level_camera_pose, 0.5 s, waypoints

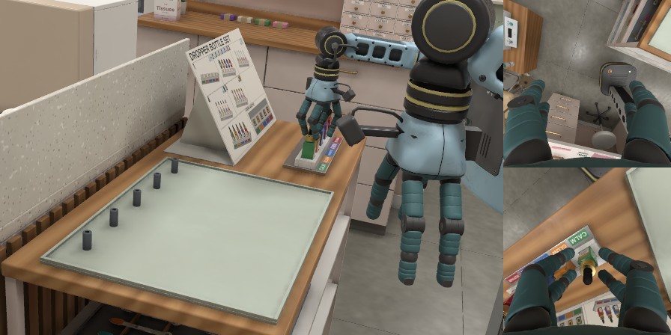R 216 491 1496, 0 100 0, -74 1 -67, 32, tips 19 -24 131, 19 24 131, -19 24 131, -19 -24 132. L 192 297 582, 0 100 0, -6 0 100, 112, tips 19 66 131, 19 -66 131, -19 -66 131, -19 66 131. Base. Camera 1459, 4 38 93, 99 -10 0
R554623624500600500426501433032t500500500i500500500m500500500r500500500 L548574396500600500494500600112t500500500i500500500m500500500r500500500 B500500500

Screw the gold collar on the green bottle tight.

R555606627500600500426501433032r500501499
